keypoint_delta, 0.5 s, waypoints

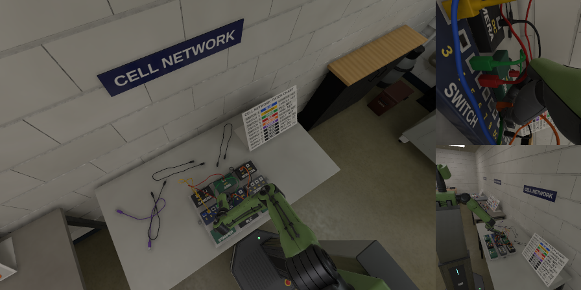R 98 1192 225, 62 68 40, -54 -1 84, 1, tips 12 35 124, 17 56 126, 7 45 63, -10 43 55. Base. Camera 2116, 2 91 42, 100 -2 0

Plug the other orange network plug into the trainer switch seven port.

R500497502497499506501499498t504512497i501488496r500500500 B500500500
